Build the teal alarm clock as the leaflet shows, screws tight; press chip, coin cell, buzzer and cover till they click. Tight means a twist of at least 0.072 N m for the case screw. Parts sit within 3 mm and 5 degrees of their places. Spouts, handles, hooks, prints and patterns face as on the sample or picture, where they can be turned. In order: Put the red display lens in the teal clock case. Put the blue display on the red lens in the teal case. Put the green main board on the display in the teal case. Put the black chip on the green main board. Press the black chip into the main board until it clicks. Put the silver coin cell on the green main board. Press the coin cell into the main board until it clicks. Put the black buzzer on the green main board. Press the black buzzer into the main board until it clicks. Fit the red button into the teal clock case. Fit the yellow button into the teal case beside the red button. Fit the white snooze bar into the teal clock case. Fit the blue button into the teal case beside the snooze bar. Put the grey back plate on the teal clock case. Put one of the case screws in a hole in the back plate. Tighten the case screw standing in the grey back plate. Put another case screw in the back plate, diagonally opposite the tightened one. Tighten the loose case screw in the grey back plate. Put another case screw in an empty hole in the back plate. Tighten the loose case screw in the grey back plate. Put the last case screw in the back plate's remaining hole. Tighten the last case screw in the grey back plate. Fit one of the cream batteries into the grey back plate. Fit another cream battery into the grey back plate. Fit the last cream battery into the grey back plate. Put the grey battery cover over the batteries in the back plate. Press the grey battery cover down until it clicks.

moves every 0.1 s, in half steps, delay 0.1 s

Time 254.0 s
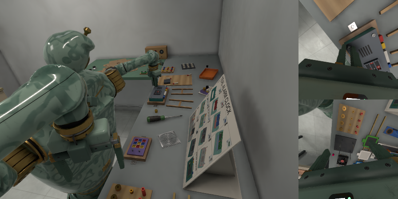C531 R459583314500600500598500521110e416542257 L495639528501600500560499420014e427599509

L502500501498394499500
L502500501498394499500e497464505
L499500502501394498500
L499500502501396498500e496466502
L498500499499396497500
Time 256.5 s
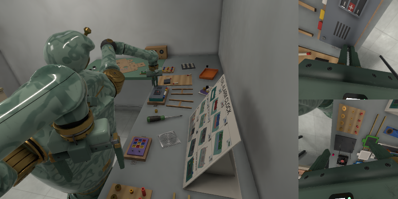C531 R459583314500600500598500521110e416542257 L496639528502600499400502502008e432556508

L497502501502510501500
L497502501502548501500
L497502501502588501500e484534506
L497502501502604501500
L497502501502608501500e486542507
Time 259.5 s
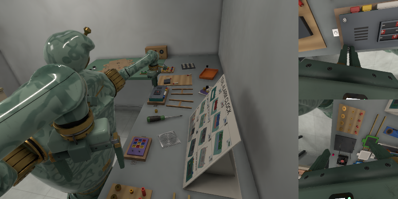C531 R459583314500600500598500521110e416542257 L495639528501600500443500418008e431610506

hold
L498504499
L498506499
L498510499
L500512500
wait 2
L500506500
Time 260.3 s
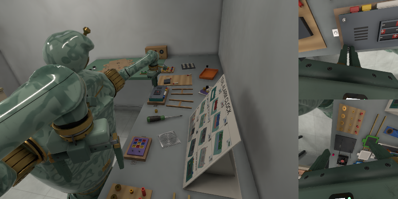C531 R458583314500600501598500521110e416542257 L495639528501600500443501418008e431610506

L500502500
L500500500
hold
hold
L500500500498500499510
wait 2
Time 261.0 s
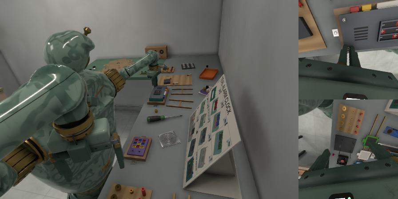C531 R459583314500600500598500521110e416542257 L495639528501600499443500418009e431609506

hold
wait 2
L500488500
L500476500
L498474499501496498500
L500476500501488498500
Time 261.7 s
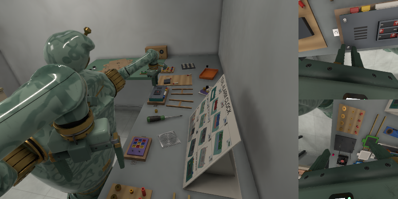C531 R459583314500600500598500521110e416542257 L495637528501600499443500418018e431607507

L500478500500468500500e499472509
L500480500500446500500e495470508
L500482500501436498500e492466509
L500480500501434498500e488462507
L500480500501436498500e491462506
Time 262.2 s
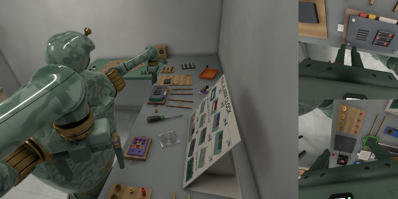C531 R459583314500600500598500521110e416543257 L495632528501600500471500404018e429599509

L500482500501440498500e492468505
L500488500500464500500
L500496500500488500500
hold
hold
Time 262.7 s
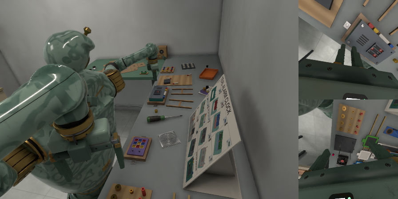C531 R459583314500600500598500521110e416542257 L496627528501600501518500402018e428592510

hold
L497500501e494480501
Le489456502
Le487444501
Le490442501
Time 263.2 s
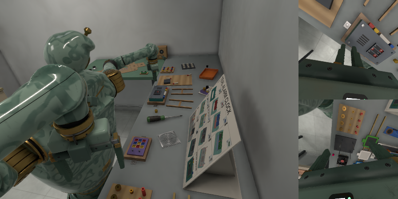C531 R459583314500600500598500521110e416542257 L495628528501600501518500402018e426588510

L500498500500502500500e494442498
Le495440497
L500500500e499440494
Le499454494
hold
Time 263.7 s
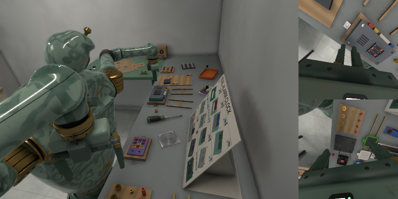C531 R459583314500600500598500521110e416542257 L495628528501600501518501402018e425571510

hold
L501486498
L508472491
L527468470
L550474449500500500503
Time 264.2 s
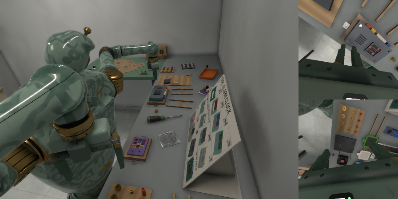C531 R459583314500600500598500521110e416542257 L497624526501600501518501402018e426567509

L568484432
L572494425
L573500423498498499500
L574500422498492496500
L575500420498474496500e578508501
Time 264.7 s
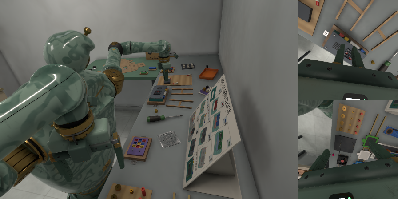C531 R459583314500600500598500521110e416542257 L516621507501600501520500402021e441562511

L574500422497456498500
L575502425495448497500
L577502421495446497500
L574500422495446497500
L573500423494446498500
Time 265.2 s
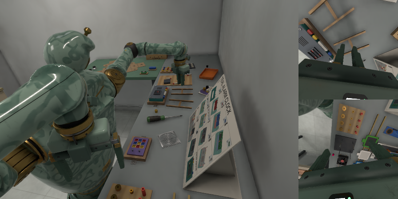C531 R459583314500600500598500521110e416542257 L537621485502600498558497419021e465565509

L574500422494446498500
L574502422494446498500
L574502422496446500500e592582443
L574500422496446500500e589560432
L573500421496446500500
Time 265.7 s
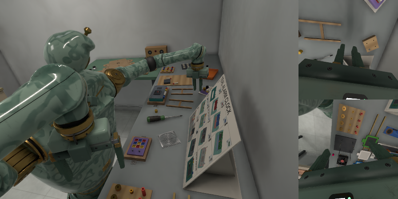C531 R459583315500600500598500521110e416542257 L558621464503600494591494458021e491586499

L573508421496446500500
L566528431496446500500
L554552442494446501500
L536560463494446501500
L518556483494446501500
